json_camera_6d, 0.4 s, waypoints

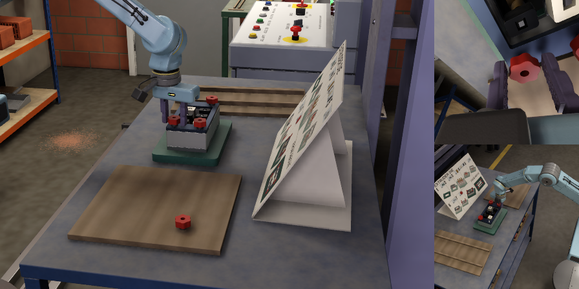R -117 -64 1344, 0 90 43, 92 17 -36, 37. Base. Camera 615, 0 -90 -43
{"arm": {"position": [-0.117, -0.064, 1.344], "rotation": [0.395, -0.392, 0.831, 0.919, 0.170, -0.356], "gripper": 0.037}, "base": [0.000, 0.000, 0.000]}

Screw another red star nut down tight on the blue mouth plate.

{"arm": {"position": [-0.115, -0.063, 1.342], "rotation": [0.304, -0.409, 0.860, 0.953, 0.130, -0.275], "gripper": 0.000}, "base": [0.000, 0.000, 0.000]}
